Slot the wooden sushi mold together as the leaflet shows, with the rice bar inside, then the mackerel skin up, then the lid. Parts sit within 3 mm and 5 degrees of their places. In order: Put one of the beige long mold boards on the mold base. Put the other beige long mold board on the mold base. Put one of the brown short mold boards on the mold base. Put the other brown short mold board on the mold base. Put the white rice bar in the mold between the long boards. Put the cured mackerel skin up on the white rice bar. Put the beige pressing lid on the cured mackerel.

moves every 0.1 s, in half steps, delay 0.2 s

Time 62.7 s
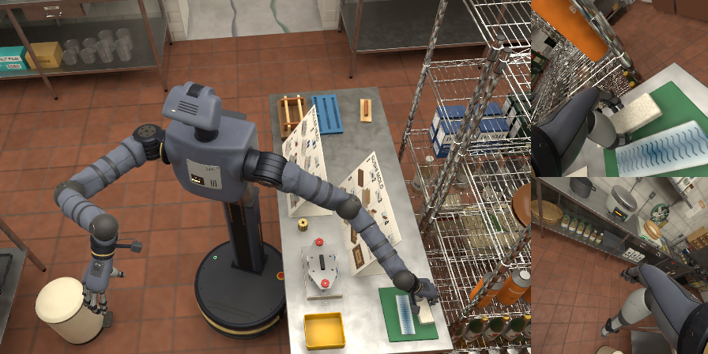C553 R374817391500600500468500405096t515488623i521606624m504606625r487607622l472604602e330801467 L627929424500600500401500490045t515484624i524423625m506424625r490460565l479461559e558855485

Lt501488498i499507499m500507498r500500497l501499497
Lm500506499r500500497
L500498500r500500497l500500498
Lr500500497l500500498
hold
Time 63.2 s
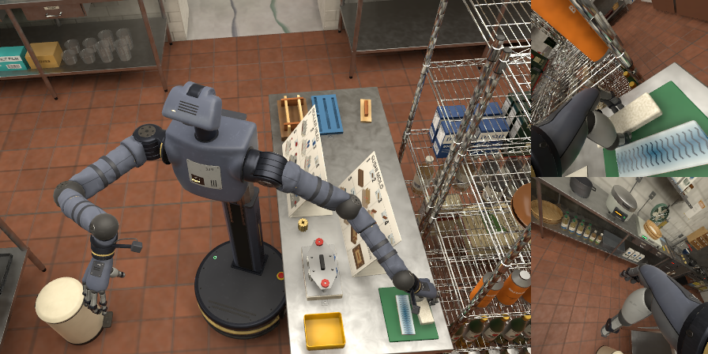C553 R374817391500600500468500405096t515488623i521606624m504606625r487607622l472604602e330801467 L627929424500600500401500490044t515483624i524424625m507424625r490460561l479460555e558855485

Lr500499497l500499498
hold
L500496500
hold
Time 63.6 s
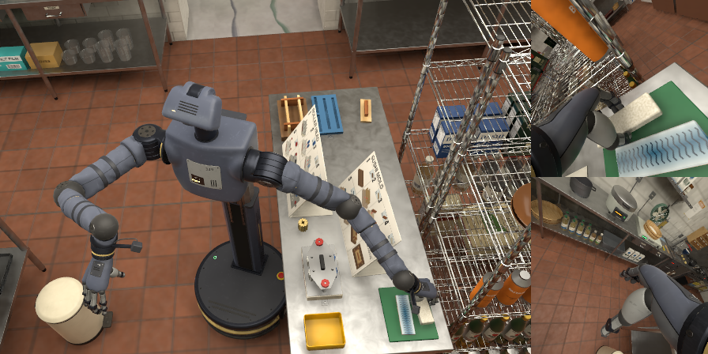C553 R374817391500600500468500405096t515488623i521606624m504606625r487607622l472604602e330801467 L627929424500600500401500490044t515483624i524424625m507424625r490460558l479460553e558855485

Lt500489499r499499499l500499499
hold
L498496501
L498482501r500498499
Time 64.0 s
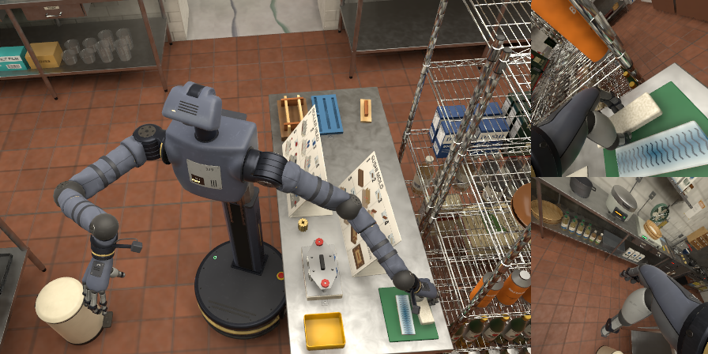C553 R374817391500600500468500405096t515488623i521606624m504606625r487607622l472604602e330801467 L627928423500600500401500490044t515483624i523424625m507425625r490459556l478459551e558855485

L500464500
L500442500500504500500
L499424503500510500500
L499408503500514500500
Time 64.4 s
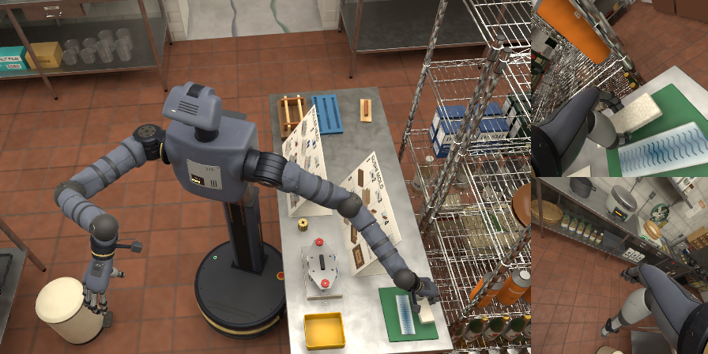C553 R374817391500600500468500405096t515488623i521606624m504606625r487607622l472604602e330801467 L627925423500600500401500490044t515483624i523425625m507425625r490457556l478458551e559854486

L500400500500516500500e522460536
L500398500501518502500
L498398501501518502500
L490400502500518500500
